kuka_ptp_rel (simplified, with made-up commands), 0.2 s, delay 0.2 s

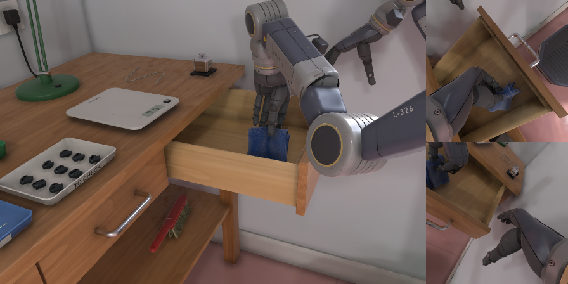R joints 88 25 -50 129 40 -105 -10, 356 -349 813, 0 0 -100, 100 0 0, 96, tips 15 -12 123, 21 106 124, 4 106 125, -13 107 122, -28 104 102. L joints -28 57 -18 57 24 -106 -44, 471 -98 772, 0 47 -88, 1 88 47, 2, tips 15 -35 125, 21 -53 126, 2 -51 125, -13 -47 122, -28 -49 109. Torso joints 435. Camera 259 604 1160, 40 -77 -49, -90 -43 -6

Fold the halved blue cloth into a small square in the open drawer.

L: GRIP(0.0)
